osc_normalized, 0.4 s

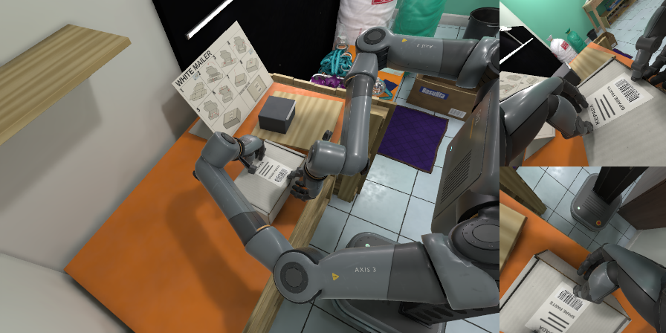R 466 55 930, 79 -6 -61, -61 5 -79, 21, tips 17 28 124, 25 65 125, 6 65 125, -14 65 121. L 608 52 955, 5 -4 -100, 5 100 -4, 28, tips 15 -22 124, 25 -67 125, 6 -67 125, -14 -68 121. Camera 290 452 1641, 38 -44 -81, -86 -48 -14

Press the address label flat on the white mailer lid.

[-0.089, 0.005, -0.011, 0.000, 0.000, 0.000, 0.61, 0.000, 0.000, 0.000, 0.000, 0.000, 0.000, 0.000, 0.000, 0.000, 0.000, 0.000, 0.000, -0.036, -0.007, 0.046, -0.005, -0.005, -0.016, 0.50, 0.007, -0.018, -0.007, 0.000, 0.000, 0.000, 0.000, 0.000, 0.000, 0.000, 0.000, 0.000]
